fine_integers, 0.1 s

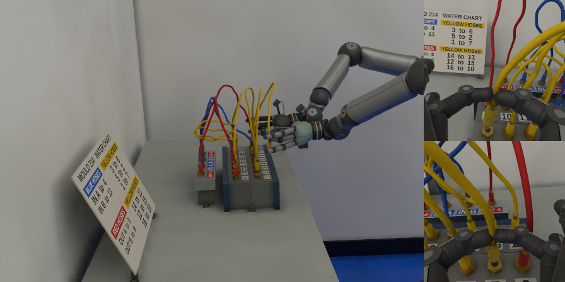R 809 -134 182, 98 0 -20, 0 -100 1, 0, tips 0 -10 128, 23 77 145, 0 7 129, -23 78 145. L 777 132 240, 100 -1 -8, -1 -100 0, 0, tips 0 9 127, 23 -78 145, 0 -8 130, -23 -78 145. Base. Camera 913 1714 726, 3 -95 -30, -100 -1 -5
80898,-13402,18237,24334,17,19770,0,0,-1044,12758,2303,7720,14510,0,663,12943,-2303,7775,14518,77697,13155,24010,22999,-62,21332,0,0,907,12719,2303,-7760,14480,0,-799,13001,-2303,-7790,14510,0,0,0

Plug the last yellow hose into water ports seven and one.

80901,-13379,18207,24348,19,19761,0,0,529,11692,2303,7727,14504,0,-1886,11008,-2303,7746,14530,77704,13181,24013,22991,-44,21322,0,0,-578,11711,2303,-7766,14474,0,1815,10940,-2303,-7779,14461,-8,-2,0
